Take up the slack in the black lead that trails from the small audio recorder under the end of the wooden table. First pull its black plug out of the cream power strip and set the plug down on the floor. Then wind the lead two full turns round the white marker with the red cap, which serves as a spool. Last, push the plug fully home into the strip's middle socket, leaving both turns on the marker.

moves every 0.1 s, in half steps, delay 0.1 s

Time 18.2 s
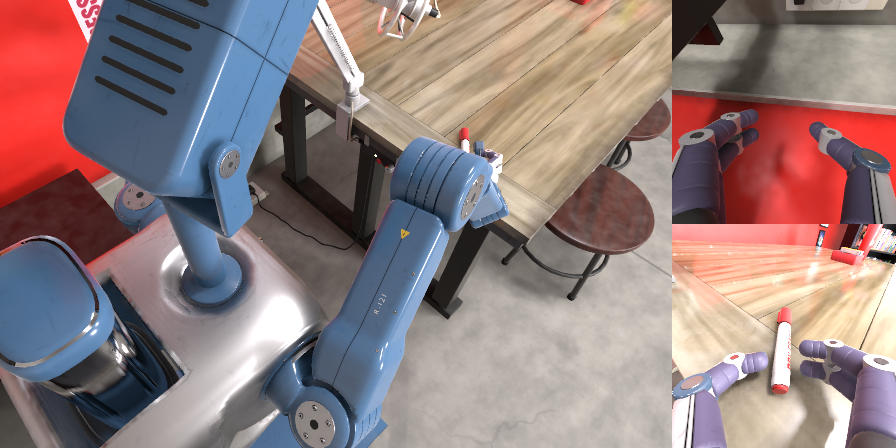C554 R579679432512538592598482495030t500476630i512522630m488523630e528598335 L417746542465574558422512438056t500537645i512464647m488464647e425650444

R497472498497472475500
R496482495496464469500
R495488494496460466500
R496492492495460464500
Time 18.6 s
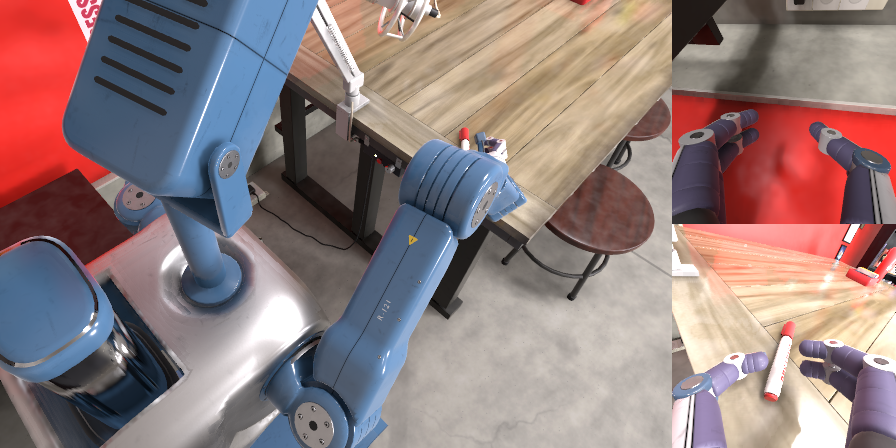C554 R578674432501539592593466513030t500476630i512522630m488523630e531597332 L417746542465574558422512438056t500537645i512464647m488464647e425650444

R495492491495462464500
R495492491495462464500
R492490491495462464500
R492492491495462464500
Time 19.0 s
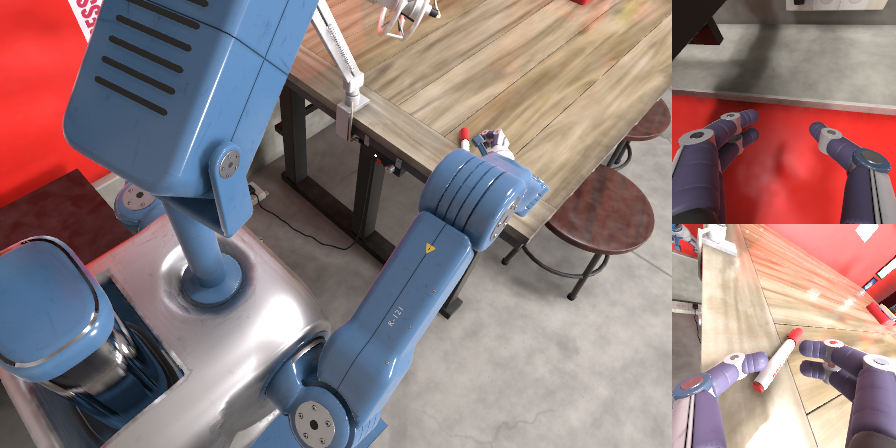C554 R577673430485545588570442541030t500476630i512522630m488523630e537598329 L417746542465574558422512438056t500537645i512464647m488464647e425650444

R491492493495462464500
R491494495495464464500
R491494495495464464500
R489494494494464462500
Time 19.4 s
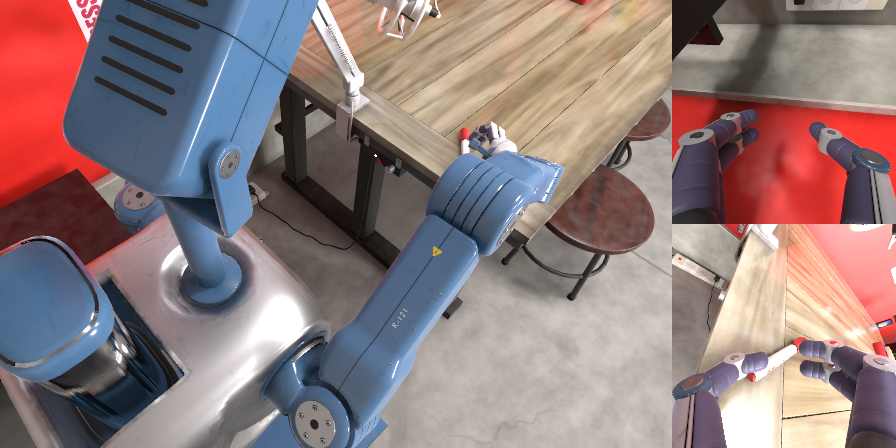C554 R576672429476552582543430557030t500476630i512522630m488523630e539599329 L418745542465574558422512438056t500537645i512464647m488464647e425650444

R489494494493464464500
R491492495493464464500
R490494497493464464500
R490494497491464463500
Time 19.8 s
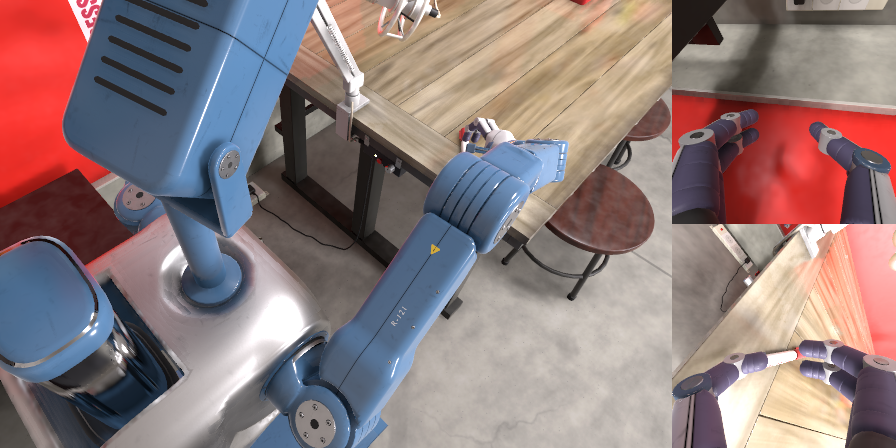C554 R575671428471563572505426567030t500476630i512522630m488523630e538600330 L417745542465574558422512438056t500537645i512464647m488464647e425650444

R490494497491464463500
R491494498490464464500
R492496497490464464500
R494496498490464464500
